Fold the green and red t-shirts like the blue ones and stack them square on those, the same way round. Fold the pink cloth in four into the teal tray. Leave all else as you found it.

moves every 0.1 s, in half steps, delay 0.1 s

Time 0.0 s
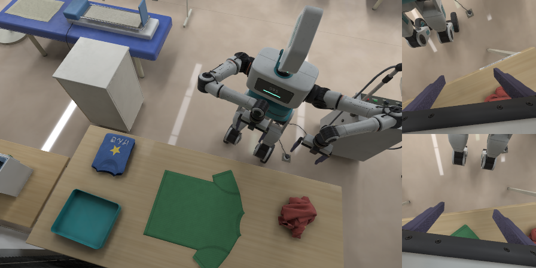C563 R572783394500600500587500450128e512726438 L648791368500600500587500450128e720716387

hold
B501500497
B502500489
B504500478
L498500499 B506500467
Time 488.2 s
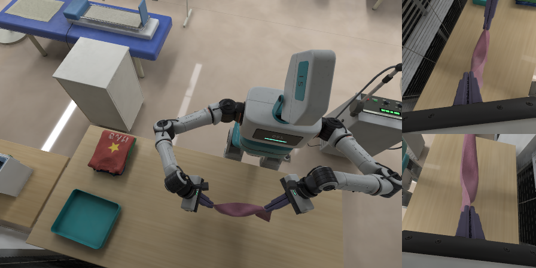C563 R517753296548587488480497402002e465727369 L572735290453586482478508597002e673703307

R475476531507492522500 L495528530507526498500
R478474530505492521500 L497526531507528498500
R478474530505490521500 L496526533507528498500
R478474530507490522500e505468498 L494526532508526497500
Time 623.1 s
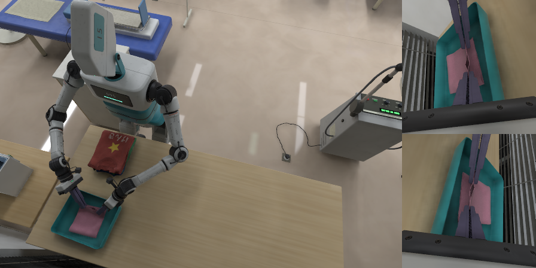C563 R353824301538565434480436426003e304781417 L373824294432563463520565574003e478784366

R499498497 L499498497
R499498497
R499498497 L499498497
hold
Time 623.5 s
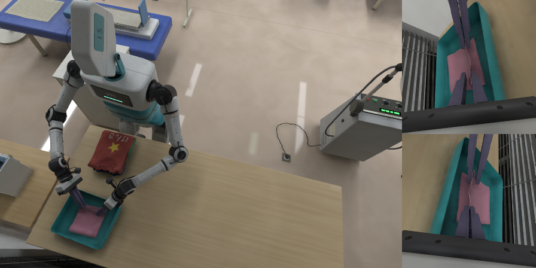C563 R352823300537565434480436426005e304781417 L373823294432563463520565574014e477784366

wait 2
L502500501
R501498503 L501498503503500499500
R502496507502500501500 L502498507
R502494511 L502494511
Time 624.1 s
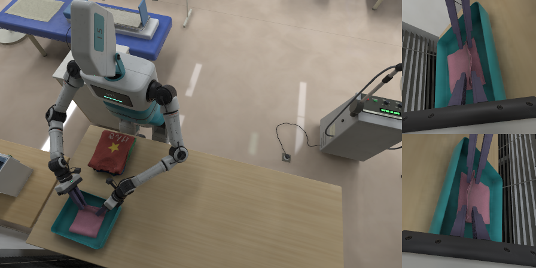C563 R352823301538565434480436426015e304781417 L373823294432564463520564574014e478784366

R505492515502500501500 L505492515503500499500
R507490516503500499500 L505488515
R507488516505500498500 L505486515504500500500
R504484517507500498500 L507486516507500498500
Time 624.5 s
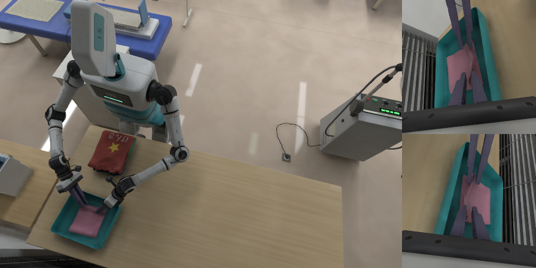C563 R353821304537566435480437425015e302780418 L374821297433565464520563575014e480784366

R504480517507500498503 L506480517507500498503
R504474512507500498500 L503474514507500498500
R505466510505498498505 L503466510505500498506
R503456508505498498500 L503456508505500498500
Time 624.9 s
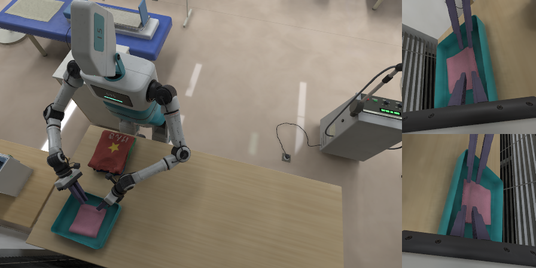C563 R354816307538569439479442422020e301778418 L375816301434567468521558578020e481781364

R504448506505500498519 L504450506505500498519
R501442503507500498500 L501442503507500498500
R499438497510500497521 L499438497511500498521
R498430493511500498500 L497430492511500498500
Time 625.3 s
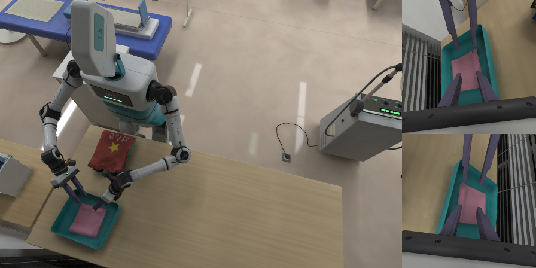C563 R355804308540571442478446419049e299772413 L376805301435570471521554581049e480776360

R498426489511500498511 L495426490510500497511
R498434489510500497500 L496436488510500497500
R497452490507500498500 L497452490
R498474493 L498474495503500499500
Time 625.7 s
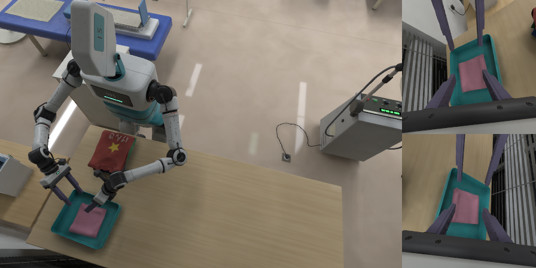C563 R354790306541575447477452415070e300764406 L375790299436573476522548585070e476768354

hold
hold
hold
hold
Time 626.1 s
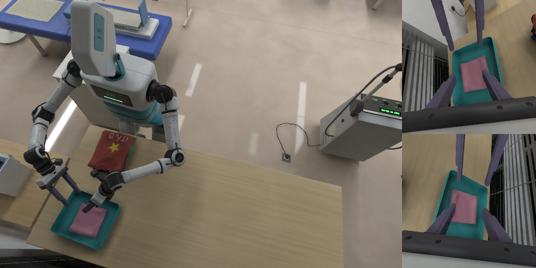C563 R354787305541575448477453415070e300763405 L374788299436573477523547585070e475768353

R496484511500500500506e496502505 L508482507500500500506e500500500
R491462524501502498519 L515460517501502498519
R489438539503502499500 L521438529
R490426550503502499522 L528424539503500497524
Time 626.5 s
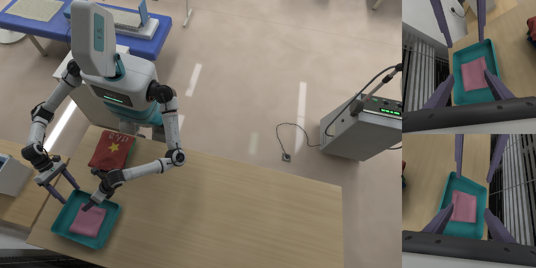C563 R353780310541575448476454414089e297761407 L377780302437574477524547585089e477766353

R489424558503502499500 L534422545503502497500
R489430562504502500510 L535428548503502497510
R490436565504502500500 L536436552504502495500
R492444570504502500504 L537442555504502495504
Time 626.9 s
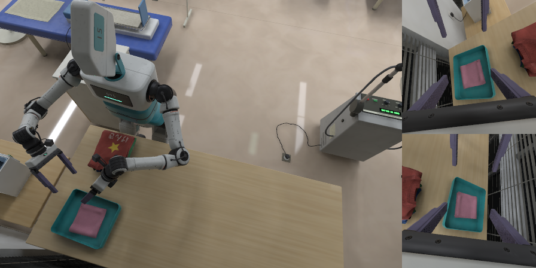C563 R350764323540576449474456414113e291756411 L385764313438576479525544586112e481759351

R493448574504502500500 L540448558
R496450578506500500505 L543450561503500497505
R496454582506500500500 L543454566506500496500e520478499
R497458587506502500504e481482521 L544458568506500496504e525472501
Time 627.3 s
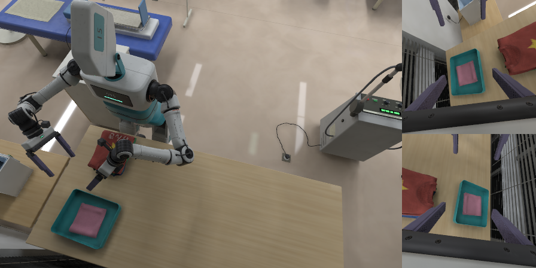C563 R349753340539578451473458413122e285751416 L394753326440578481526542587121e487754351

R500462590506502500500 L547462572506502496500e543462506
R502466591506500500500 L549466572504502495503e552454509
R501476575506500500500e476472529 L540476563e539466511
R500486556e477466532 L527486547503500497500
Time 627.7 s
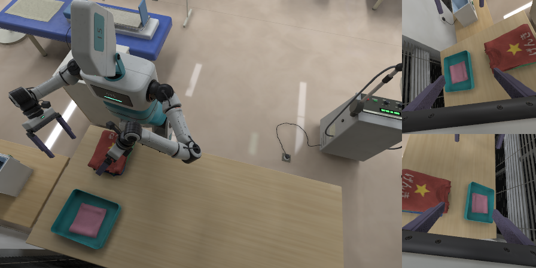C563 R349746359538580453472461412126e281746422 L404746341442580482528539588128e496745352

R501494530504500500500e487478518 L515494523
Re496492505
L500500500502502501500
hold
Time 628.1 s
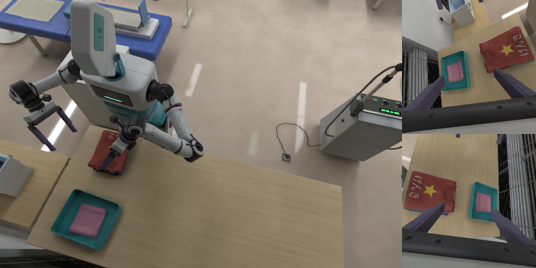C563 R349745362538580454472463412126e279743424 L406745344443580484528538588128e497745353

hold
hold
hold
hold
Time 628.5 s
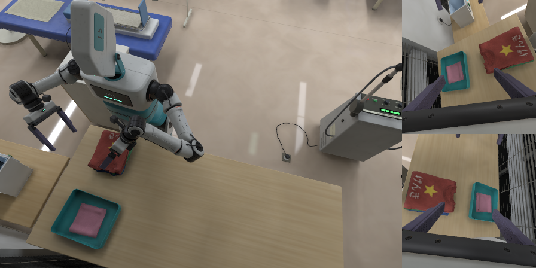C563 R349745362538580454472463411126e279743424 L406745344443580484528538588128e497745353

hold
hold
hold
hold
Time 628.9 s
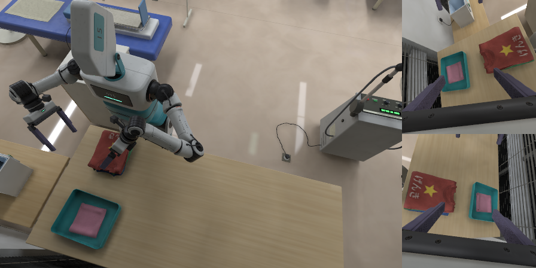C563 R349745362538580454472463411126e279743424 L406745344443580484528538588128e497745353

done
